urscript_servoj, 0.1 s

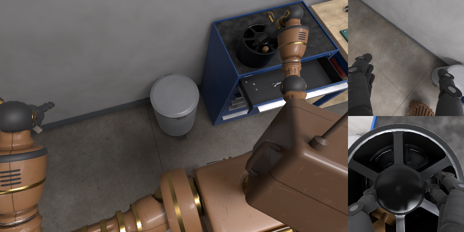R joints 66 26 41 23 -93 52, 765 -485 1080, 32 11 -94, 34 -94 1, 81, tips 0 -62 145, 23 62 146, 0 37 147, -23 50 146. L joints 28 109 104 -95 93 -47, 445 622 1386, 40 41 -82, 60 -79 -10, 126, tips 0 76 145, 23 -74 147, 0 -74 147, -23 -74 147. Torso joints 805. Camera 101 205 1975, 36 -7 -93, -27 -96 -3
servoj([1.1537, 0.4466, 0.7234, 0.4028, -1.6292, 0.9113]) # right
rq_move(91) # right
set_thumb([0.000, -0.062, 0.145]) # right
set_index([0.023, 0.062, 0.146]) # right
set_middle([0.000, 0.037, 0.147]) # right
set_ring([-0.023, 0.050, 0.146]) # right
servoj([0.4835, 1.9010, 1.8150, -1.6529, 1.6218, -0.8217]) # left
rq_move(0) # left
set_thumb([0.000, 0.076, 0.145]) # left
set_index([0.023, -0.074, 0.147]) # left
set_middle([0.000, -0.074, 0.147]) # left
set_ring([-0.023, -0.074, 0.147]) # left
set_torso([0.805])

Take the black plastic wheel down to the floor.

servoj([1.1624, 0.4479, 0.7110, 0.4077, -1.6289, 0.9087]) # right
rq_move(121) # right
set_thumb([0.000, -0.024, 0.143]) # right
set_index([0.023, 0.037, 0.148]) # right
set_middle([0.000, 0.016, 0.142]) # right
set_ring([-0.023, 0.035, 0.147]) # right
servoj([0.4855, 1.8976, 1.8145, -1.6555, 1.6244, -0.8230]) # left
